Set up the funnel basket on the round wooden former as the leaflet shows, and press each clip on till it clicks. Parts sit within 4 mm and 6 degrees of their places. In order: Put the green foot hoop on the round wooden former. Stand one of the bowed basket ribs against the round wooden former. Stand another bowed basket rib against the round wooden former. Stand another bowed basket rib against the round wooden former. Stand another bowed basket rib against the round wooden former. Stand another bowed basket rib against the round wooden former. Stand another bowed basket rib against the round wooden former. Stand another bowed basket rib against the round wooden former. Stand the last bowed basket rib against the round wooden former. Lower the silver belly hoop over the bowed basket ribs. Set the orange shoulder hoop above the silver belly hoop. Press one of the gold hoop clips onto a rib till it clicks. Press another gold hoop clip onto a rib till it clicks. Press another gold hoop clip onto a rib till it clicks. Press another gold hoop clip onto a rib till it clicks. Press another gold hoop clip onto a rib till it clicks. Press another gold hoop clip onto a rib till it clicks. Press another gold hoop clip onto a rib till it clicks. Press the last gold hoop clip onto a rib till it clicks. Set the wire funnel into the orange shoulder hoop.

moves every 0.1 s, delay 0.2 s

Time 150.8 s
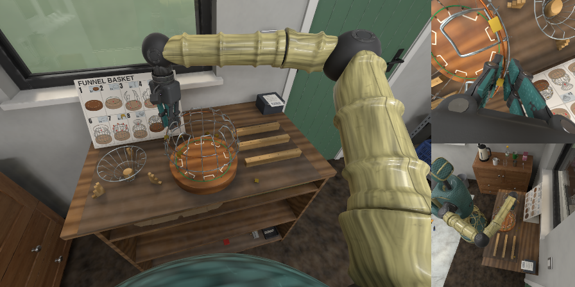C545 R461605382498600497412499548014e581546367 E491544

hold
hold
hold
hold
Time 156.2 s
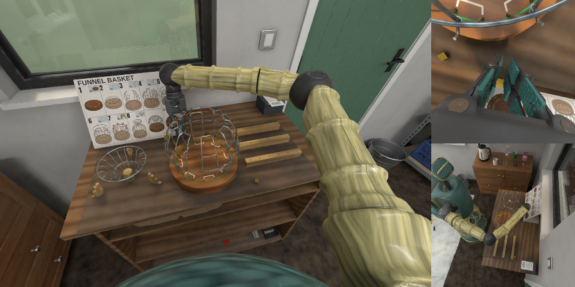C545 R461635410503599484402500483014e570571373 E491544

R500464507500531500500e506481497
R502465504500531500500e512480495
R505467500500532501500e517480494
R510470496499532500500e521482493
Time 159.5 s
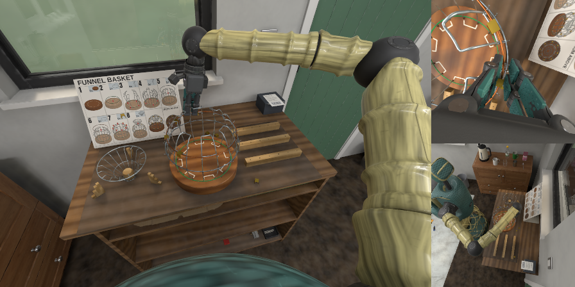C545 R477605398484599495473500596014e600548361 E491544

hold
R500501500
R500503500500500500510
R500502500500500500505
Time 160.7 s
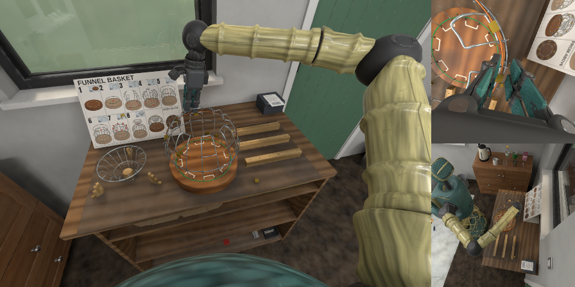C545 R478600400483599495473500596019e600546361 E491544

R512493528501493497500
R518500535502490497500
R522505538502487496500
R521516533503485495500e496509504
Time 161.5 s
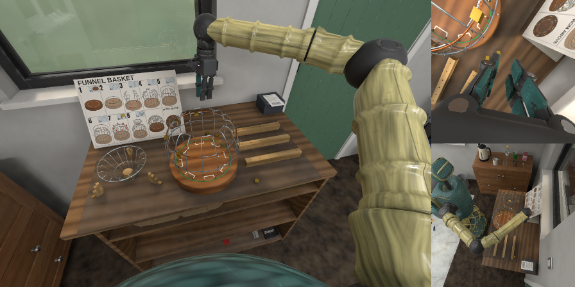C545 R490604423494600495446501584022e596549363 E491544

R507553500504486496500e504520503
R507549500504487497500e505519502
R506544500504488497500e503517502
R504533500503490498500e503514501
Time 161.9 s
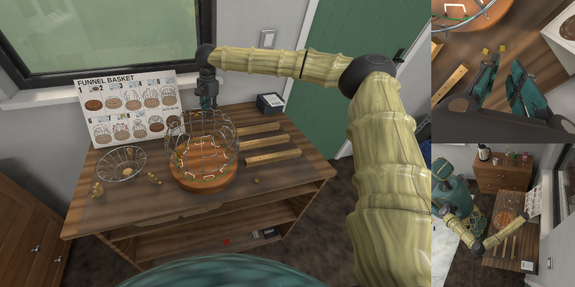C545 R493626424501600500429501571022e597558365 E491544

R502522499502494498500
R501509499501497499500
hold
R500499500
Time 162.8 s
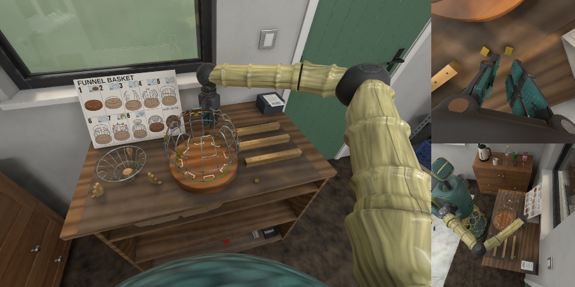C545 R495639424504600504421501561022e598564365 E491544

R498521500500499500500e498511502
R499519500e498511502
R500514500501500500478e500509501
R500507500
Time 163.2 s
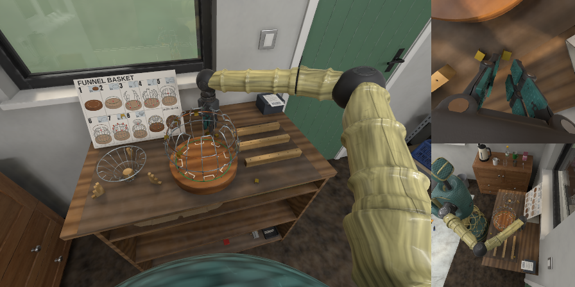C545 R494646424503600504420500560022e597567366 E491544

hold
hold
R500499500
R500492500
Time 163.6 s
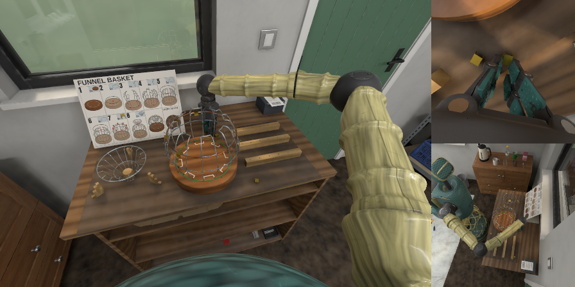C545 R494650424503600505420500560014e597569366 E491544

R500483500
R501469499500505500500e504487497
R503459499499511500500e504482496
R506453498499519500500e504477495
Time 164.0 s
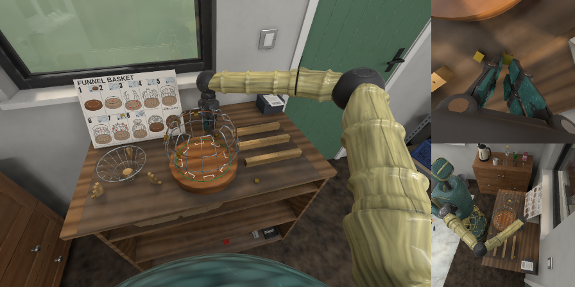C545 R494645424503600505420500560014e597567366 E491544

R507450498499527500500e505476494
R508448498500530500500e505474493
R509449497499531499500e504472492
R510451496499532499500e504474492
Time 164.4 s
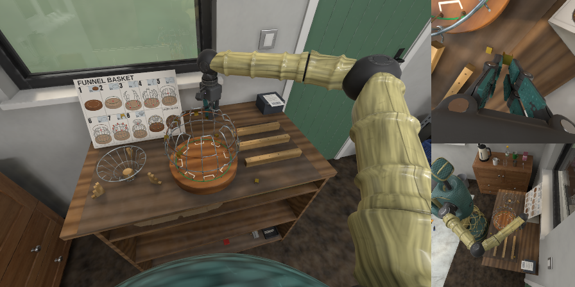C545 R497624424504600503444499583014e600558364 E491544

R510453494499532500500e505477492
R510461487499531500500e509478490
R511470478499531500500e513480488
R513481468500531500500e520485486
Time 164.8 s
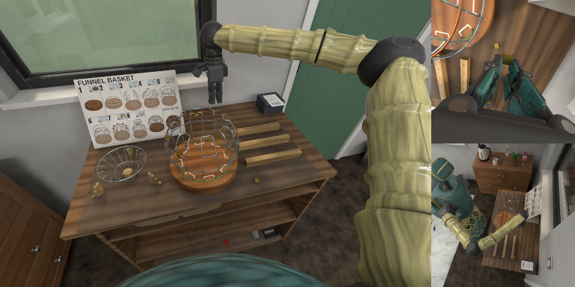C545 R501604421505600501488500599014e602547360 E491544

R514491460499531500500e525489484
R513497459499528500500e524493485
R511499463498524500500e521494486
R508501472498517499500e515496490
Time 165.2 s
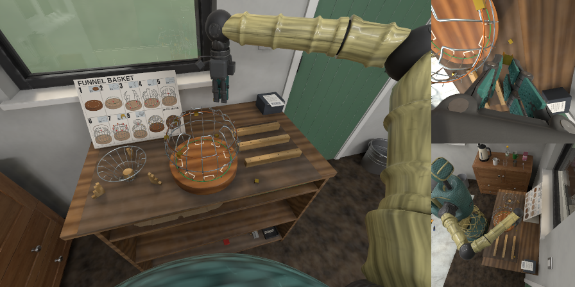C545 R507597407504600499534499594014e611540354 E491544

R505501482499511499500
R502501491499506500500
hold
hold
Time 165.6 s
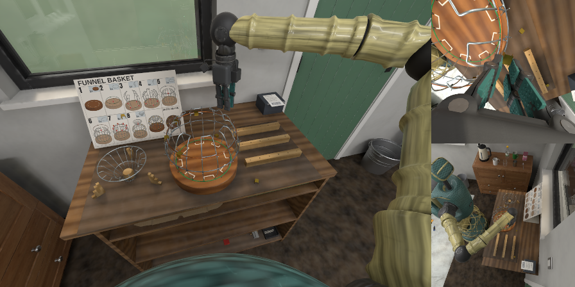C545 R510597396504600498555500584014e618538349 E491544

hold
R498505497
R496510493501499500500
R496513493
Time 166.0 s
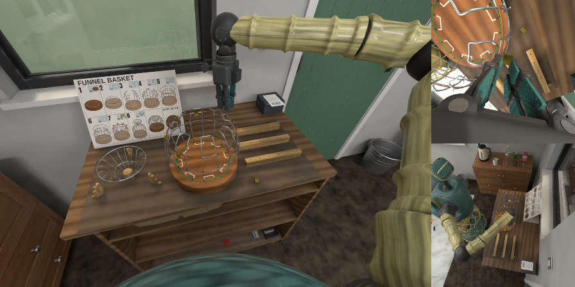C545 R510597396504600497555500583014e618538349 E491544

R497514494
R498514496e500508503
R499514499e500509503
R500514500e501507502
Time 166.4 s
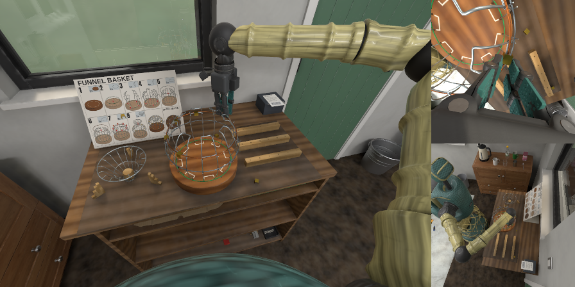C545 R509603393504600498555500584014e618539349 E491544

R500511499e500505502
R500510499
hold
hold
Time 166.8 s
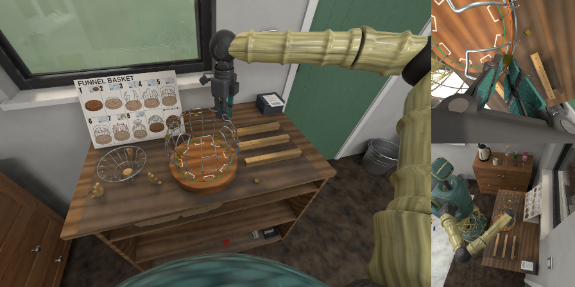C545 R509606394503600499555499584014e618542350 E491544

R500509499
R500508499
R500502500
R500497500
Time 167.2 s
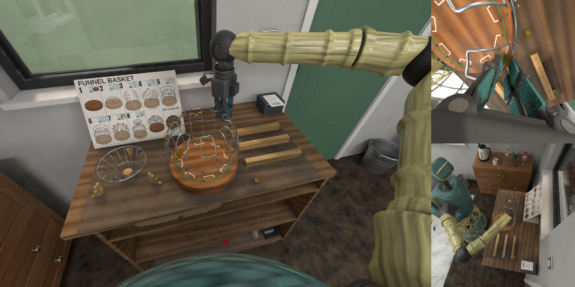C545 R509606394503600499555499584014e619542350 E491544

R500496499
hold
hold
hold
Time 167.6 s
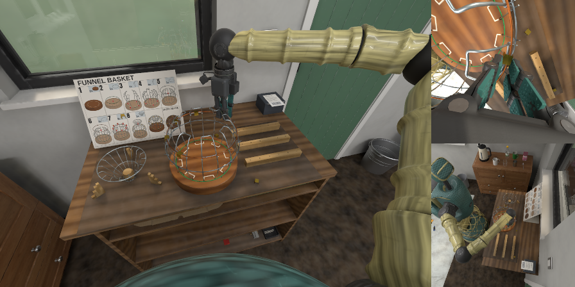C545 R509605393504600498555500584014e618541350 E491544

hold
R500501500
R500503500499500499510
R500502500499500499504
hold
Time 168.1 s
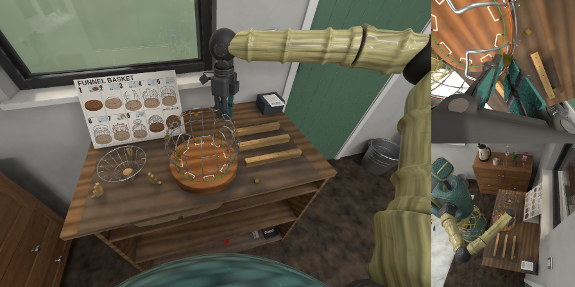C545 R509605393504600498555500584014e618541350 E491544

R499500499
R499499499
R499492500
R500484502e500496498
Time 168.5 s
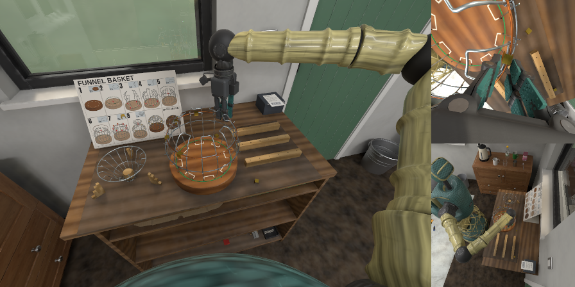C545 R509606393505600497555500584019e618541350 E491544

R503479507e501496498
R505479514500499500504e501496498
R501485519499495500500
R496493522498490500500
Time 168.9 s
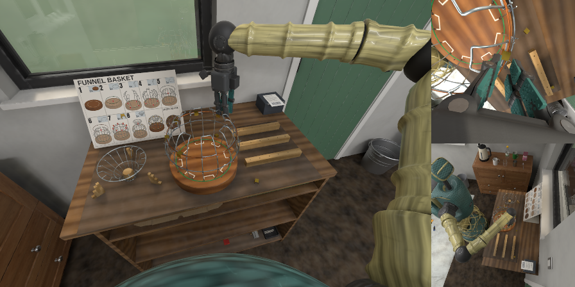C545 R510600395505600497555500584019e618539349 E491544

R491500527498484500500
R489508529497479500500e478511516
R491520525496476500500e481518516
R495533519496475500500e486521514
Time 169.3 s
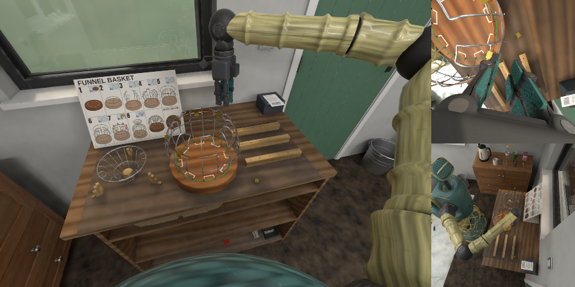C545 R509596404505600495542502591023e613539352 E491544

R498543514496474499500e488523513
R499548512496472498500e487525513
R499551512497471498500e486526513
R499550512497472498500e485524512
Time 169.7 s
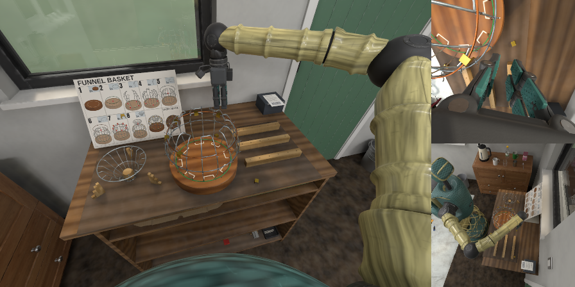C545 R506609413508599490506509599023e606547359 E491544

R499545511497475497500e486521510
R499539509498478497500e486518509
R500529507499484498500e490512506
R500518504500490499500e495508503
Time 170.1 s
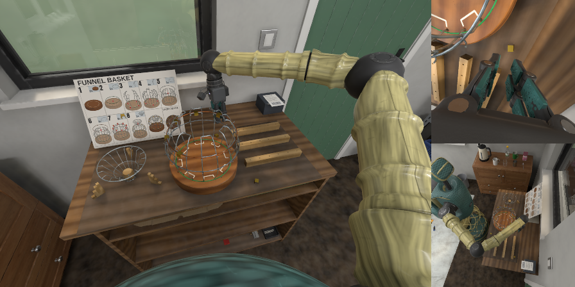C545 R506630419516598489466516593023e599558364 E491544

R500508501500495499500
hold
hold
hold
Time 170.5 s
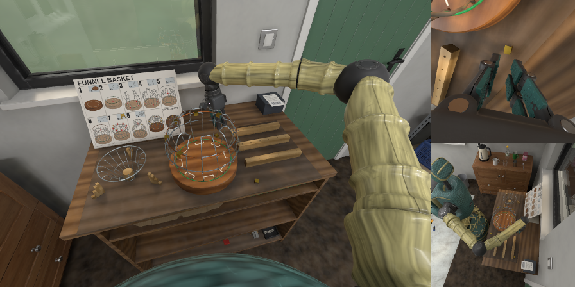C545 R506639421520597490451519585023e596562366 E491544

R499505499500499500500
R498512498500498501500
R499518497500497501500
R501520497e502511501
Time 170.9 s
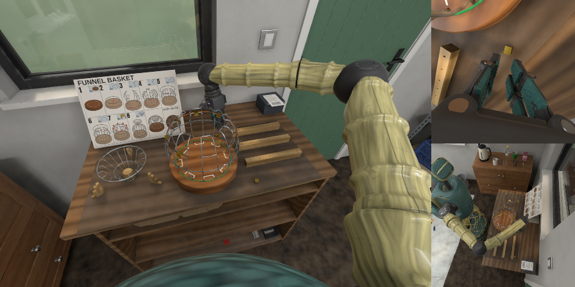C545 R506640421521597490450519585023e596562366 E491544

R502517498e502511501
R502513499500500500478
R501507499
hold
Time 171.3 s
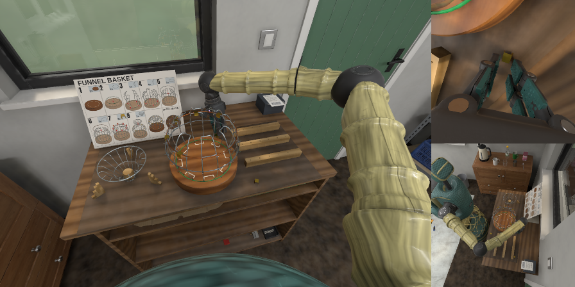C545 R506648419520598491448519583023e596566366 E491544

hold
R500499500
R500492500
R500481499500501500500
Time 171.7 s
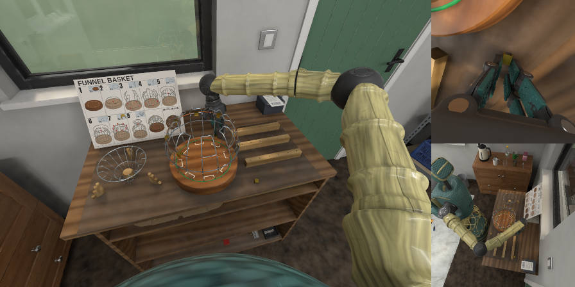C545 R506650419520598491448519583014e597567366 E491544

R503466497501507500500e508486495
R506456496501514500500e511482493
R509451494502523501500e516479490
R512451493502530501500e519478488
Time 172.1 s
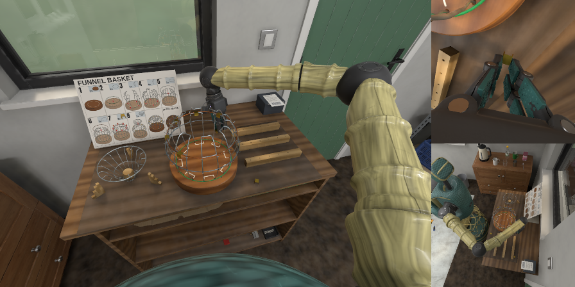C545 R507639419519598490454517587014e598563365 E491544

R514451492502533501500e520478487
R514451492502534500500e519477486
R513453491502533500500e518477485
R513455489502533499500e518478484
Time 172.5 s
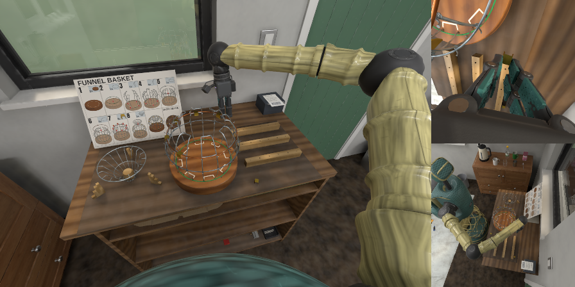C545 R513618416512598488496513599014e606553360 E491544

R512462483502534499500e520480483
R510470475502534499500e521481482
R507481466502533498500e522486482
R506490458502533498500e524489481
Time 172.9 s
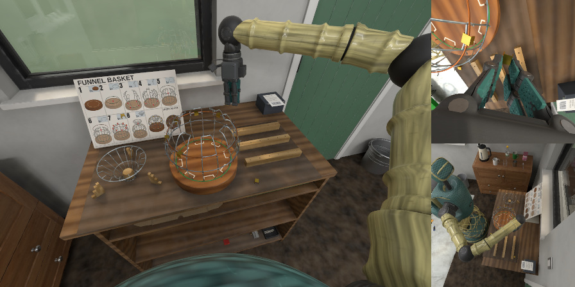C545 R518600410506599487545509589014e615544353 E491544

R504496452501533498500e524490480
R503499450501533498500e521491481
R503501453500531497500e519492482
R503500458499527498500e516492484
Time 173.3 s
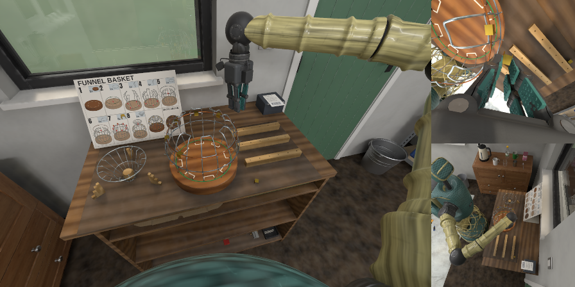C545 R520596391503599489582504557014e625538344 E491544

R502500469499520498500e511494489
R501500480499514499500e507497493
R500500490
R499500497500502500500
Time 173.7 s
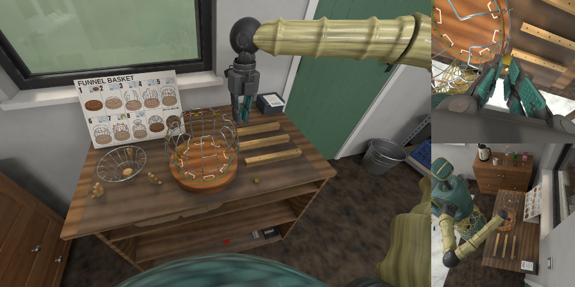C545 R522597375502599489597500524014e632535338 E491544

hold
hold
R497505500499500502500
R495510501498500505500
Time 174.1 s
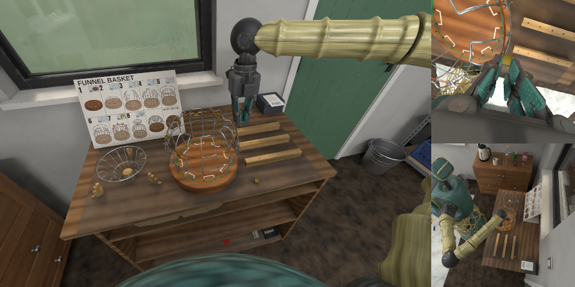C545 R522596374502599488598501520014e633534336 E491544

R494514501499500506500
R495515500499500505500
R496515498
R498514498e502508502
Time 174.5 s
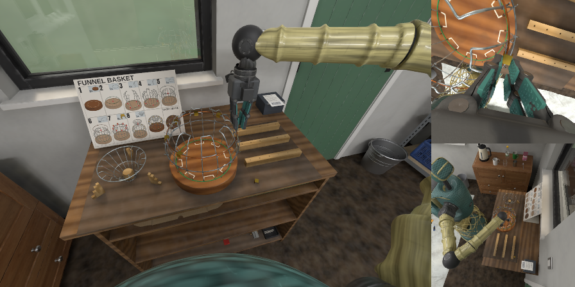C545 R520601374496599487598507520014e634537337 E491544

R499513499e502508502
R500511499e501507502
R500511499
R499511500
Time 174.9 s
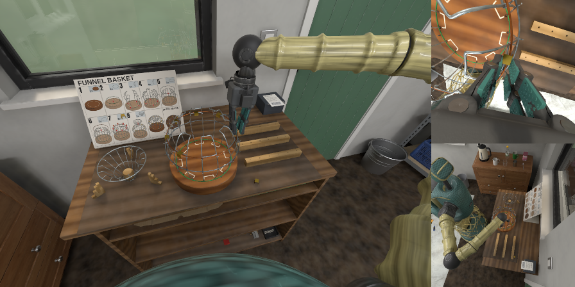C545 R519605374494599487598509520014e634540338 E491544

hold
hold
R499504500
R499498500
R499496500
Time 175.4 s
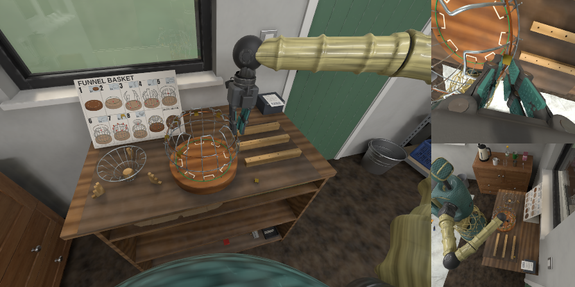C545 R519606374494599488598508520014e635540338 E491544

hold
hold
hold
R499501500
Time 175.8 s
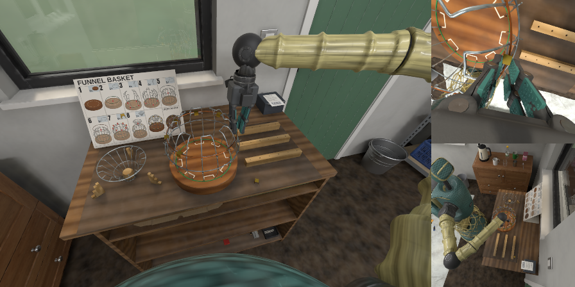C545 R519605373494599486598508520014e634539337 E491544

R499503500500500500510
R500502499500500500504
R500501499
hold
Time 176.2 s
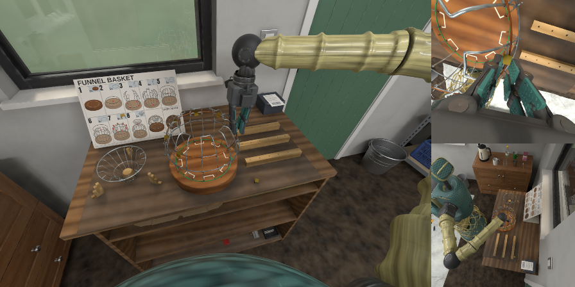C545 R519605373495599486598508520015e634539338 E491544

R500499500
R500492501
R502484503
R509479504e506498494
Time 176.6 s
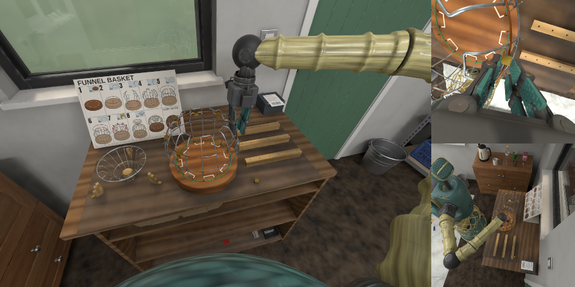C545 R519605373495599486598508520019e634539337 E491544

R515480504500501500503
R516486497501502500500
R514493487502504500500
R513499476504507499500
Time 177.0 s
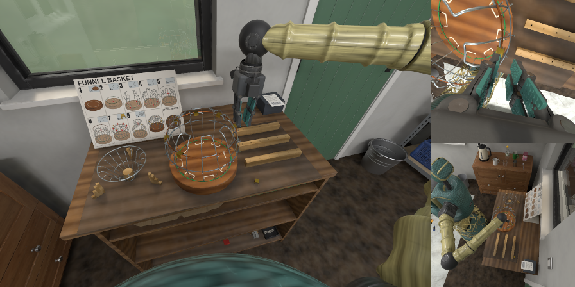C545 R524597375494599487598508519022e637538335 E491544

R515506470505509499500e522505479
R515518474505510498500e522510482
R514531481505511498500e517513487
R513541488505511498500e514516491
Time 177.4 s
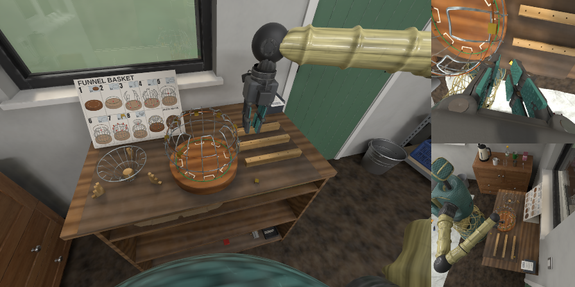C545 R530598365494600494599507509022e645539327 E491544

R513547490505512498500e512517493
R513549490506512497500e509517496
R513548490506512497500e508518497
R512545491505511497500e506517499
